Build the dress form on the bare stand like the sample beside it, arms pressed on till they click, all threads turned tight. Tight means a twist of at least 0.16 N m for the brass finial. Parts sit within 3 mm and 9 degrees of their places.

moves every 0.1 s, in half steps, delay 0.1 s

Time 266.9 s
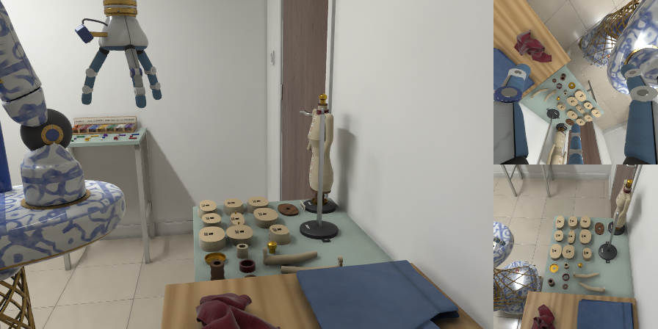C514 R443514449500600500450500587142t500418647i571541647m429541647e364457468

hold
R503508504502504500500
R509522509504508502500
R514536518504512502500
R517548522506518503500
R521560529510524503500
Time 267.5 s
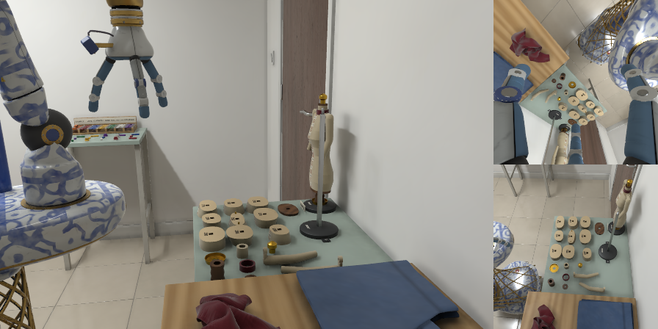C514 R445519451498600502456497590142t500418647i571541647m429541647e366456469

R526572534512528503500
R530582538512530503500
R531586540514532504500
R533588542514534502500
R533590542514534500500
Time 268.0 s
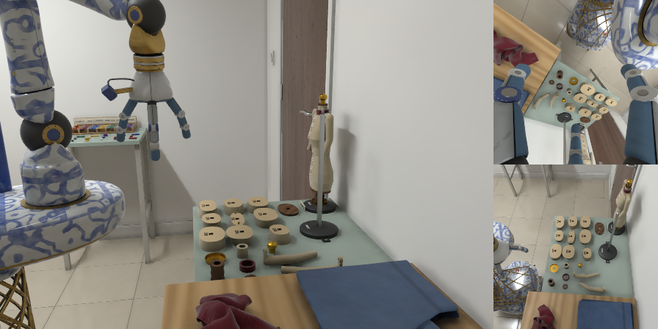C514 R452540461496599514482485597142t500418647i571541647m429541647e380453478

R531590540514534500500
R533588540514534500500
R533590540512534498500
R531590540513534496500
R529590540515534496500
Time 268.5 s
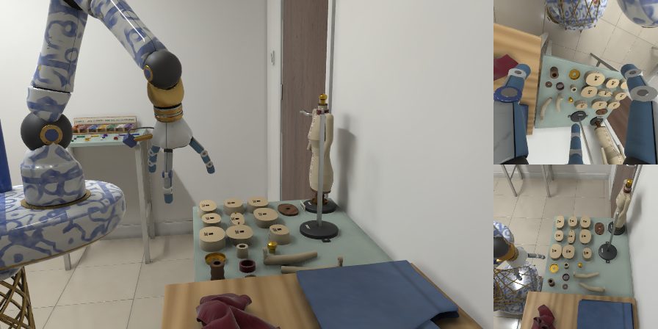C514 R461564473502596526513474596142t500418647i571541647m429541647e404456496

R531590542515534496500
R531590542513534494500
R531588542513534492500e569540511
R529588542513534492500
R529590542513532492500
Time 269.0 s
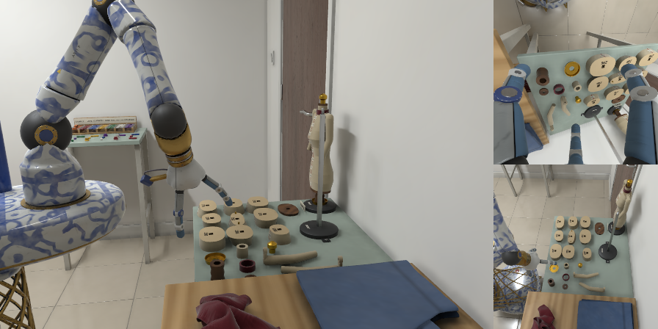C514 R469588484516592535539462583142t500418647i571541647m429541647e424466501

R526586537511528493500
R520578531509524493500
R515566522505516495500
R509552511502508496500
R503534504
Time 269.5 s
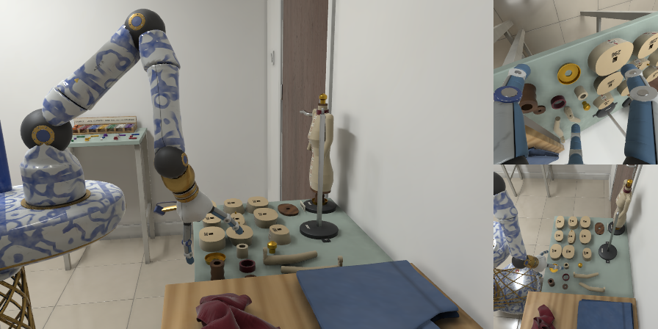C514 R475609491527589537554454571142t500418647i571541647m429541647e441479502

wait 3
R500500500
hold
Rt500502499i498499499m502499499
Rt500510503i488493504m512493504
Rt500530508i487493504m513493504
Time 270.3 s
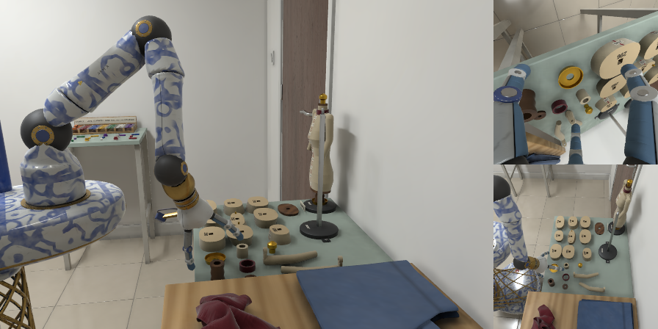C514 R475612492528588537554453570142t500419647i570540647m430540647e445483502

Rt500530506i487493503m513492503
Rt500532503i491495501m509495501
Rt500536496i493496500m507496500
Rt500536491i494496499m506496499
Rt500535486i494496499m506497499
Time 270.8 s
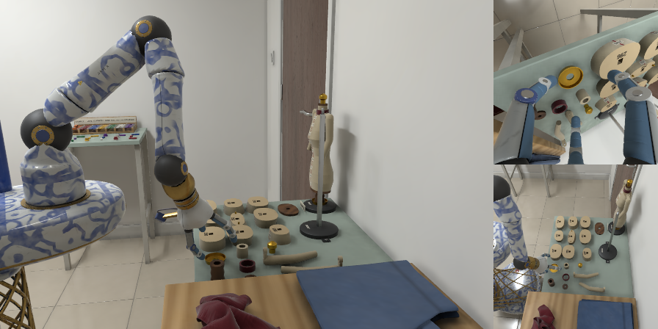C514 R475612492528588537554453570091t500464653i554531650m446531650e445483502

Rt500532481i494496499m506497499
Rt500528477i494497498m506497498
Rt500524476i494497498m506497498
Rt500518479i495497498m505497498
Rt500513484
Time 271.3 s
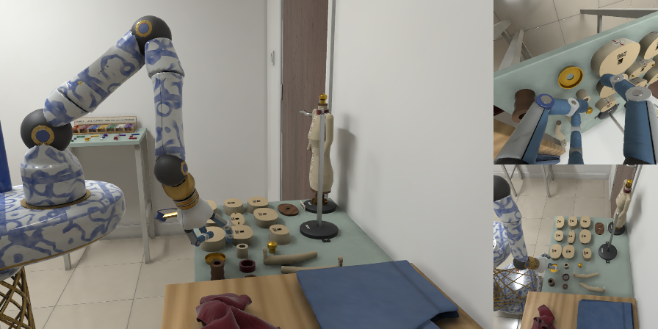C514 R475612492528588537554453570062t500515623i544525648m456525648e445483502

Rt500506486
R500504500t500503492
R500510500t500500495
R500512498t500499496
R500512498t500499496
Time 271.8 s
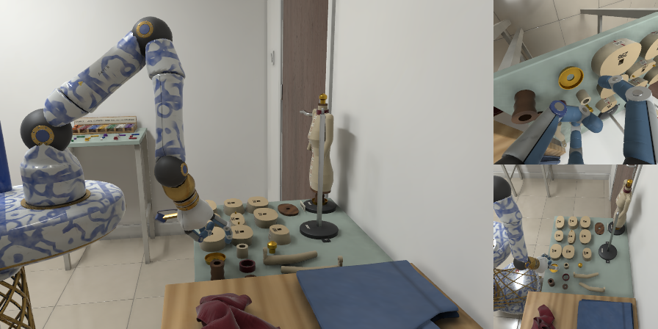C514 R475613492528588537554453570066t500528603i541523647m459524647e445484502

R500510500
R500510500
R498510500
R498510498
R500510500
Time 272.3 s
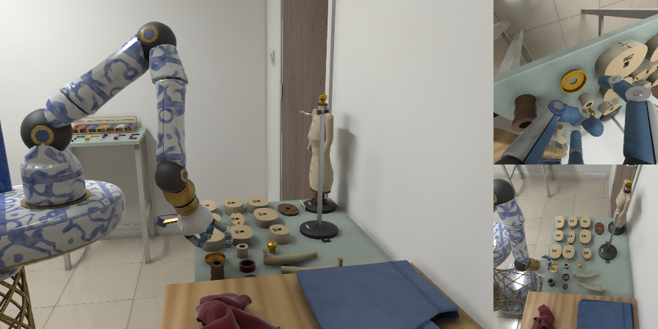C514 R475616491528588537554453570065t500527599i541523647m459524647e447487502

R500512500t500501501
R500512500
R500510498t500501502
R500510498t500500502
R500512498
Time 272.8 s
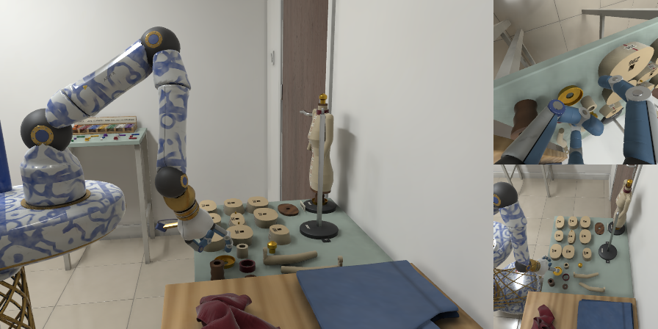C514 R475619491528588537554453570066t500528601i541523647m459524647e449489502

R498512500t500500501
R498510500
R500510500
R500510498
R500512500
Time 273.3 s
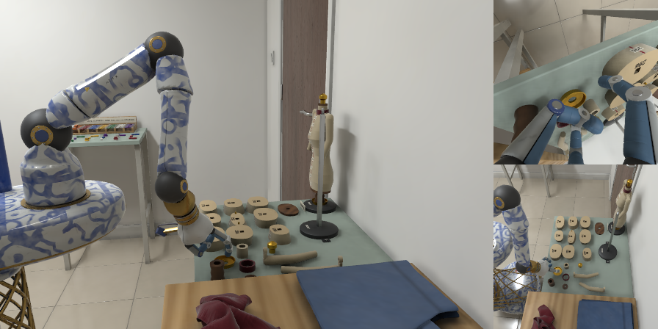C514 R475622491528588537554453570066t500528602i541523647m459524647e451492502

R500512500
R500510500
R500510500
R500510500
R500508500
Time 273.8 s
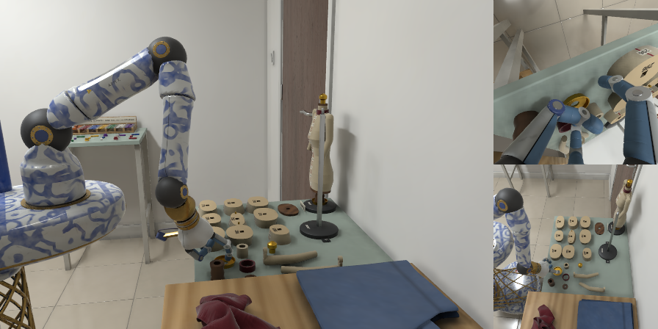C514 R475625491528588537554453570066t500528602i541523647m459524647e453495502

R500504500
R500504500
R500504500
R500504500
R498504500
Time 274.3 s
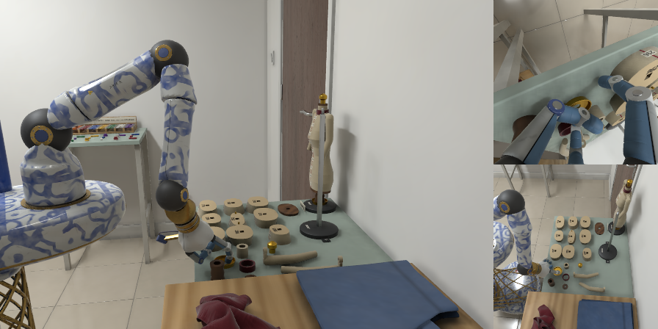C514 R475627491528588537554453570066t500528603i541523647m459524647e454497502

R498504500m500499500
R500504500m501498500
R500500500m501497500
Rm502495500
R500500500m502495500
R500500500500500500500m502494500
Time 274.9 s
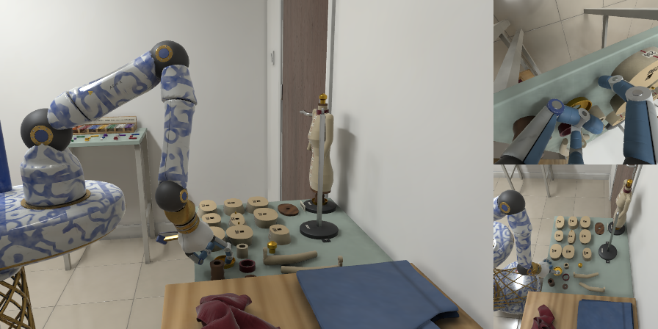C514 R475627491529588537553453570066t500528603i541523647m459524647e454497502

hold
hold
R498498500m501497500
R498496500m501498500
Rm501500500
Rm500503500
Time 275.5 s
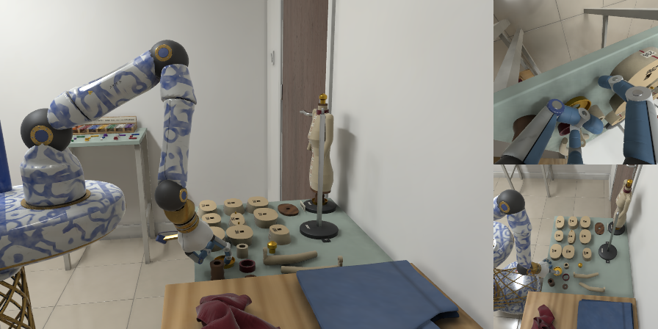C514 R475626491529588537553453570065t500528602i541523647m460521647e454497502

hold
Rm499502500
R502496500
R502478500500502500500
R502462498500506500500
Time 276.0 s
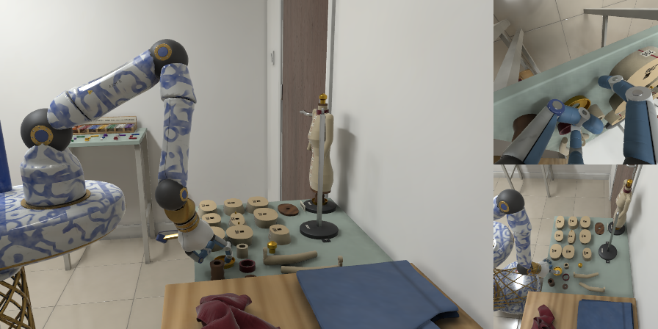C514 R475626491529588537554453570065t500528602i541523647m460523647e454496502

R502460498500516500500
R506468499500526500500
R508474497500532500500
R510476497502534500500
R511480495500536500500
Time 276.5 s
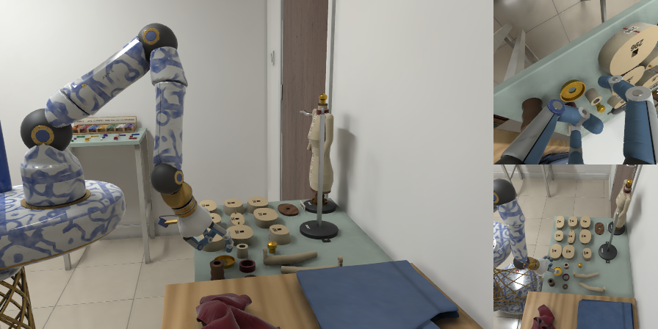C514 R477617490536588531567453558065t500528602i541523647m460523647e448487503

R508484497500536500500
R510490497500534500500
R508502497500528500500
R506520499500518500500
R502534500500508500500
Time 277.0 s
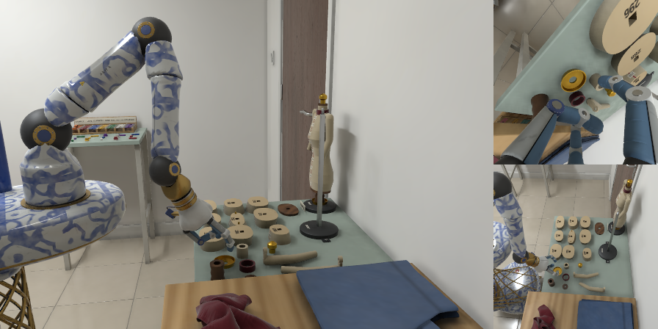C514 R479615489543588519581453536065t500528602i541523647m460523647e444483507

R500526500
R500510500
hold
hold
R500502500
R498506500
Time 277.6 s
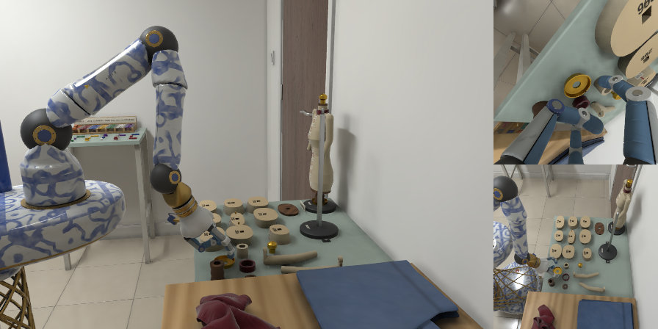C514 R480619489544588518581453534065t500528602i541523647m460523647e447488508

R498510502
R500512502
R502510500
R500510500
R500512500498502502500
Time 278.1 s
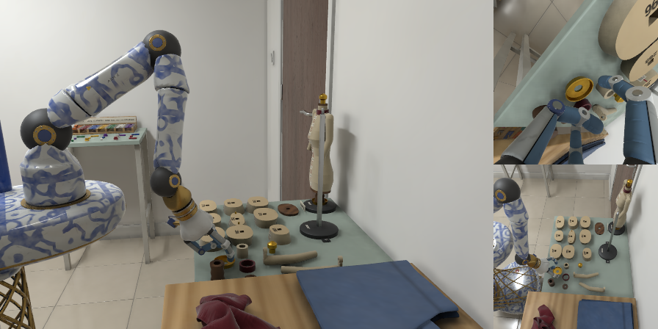C514 R479621489543588518581453534065t500528602i541523647m460523647e449491509

R500512500
R500510500500500500500
R500510498
R500510500
R500510500
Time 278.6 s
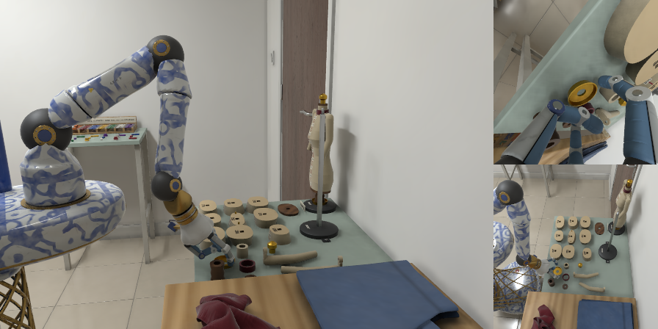C514 R479625489543588518582453534065t500528603i541523647m460523647e450494510

R498508500
R498506500
R500504500
hold
R500502500e501508510
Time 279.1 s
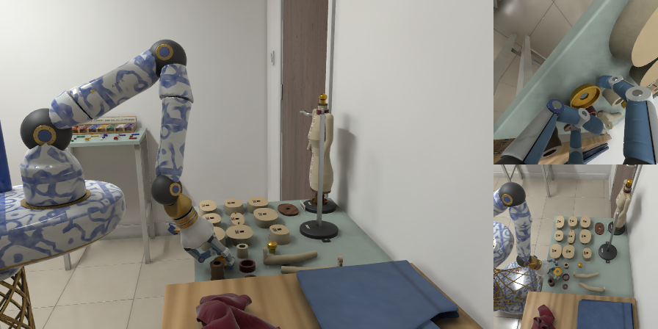C514 R479627489543589518582453534065t500528602i541523647m460523647e452496511

R500504500e502512518
R500504500e502512516
R500504500
R500504500
R500504500
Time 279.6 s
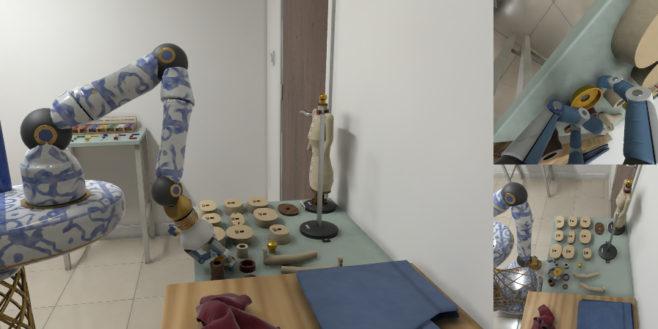C514 R479628489543589518582453534065t500528602i541523647m460523647e452499514

R500500500m499500500
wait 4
Ri499499499
hold
R500498500
R500494500i500500501m499499501
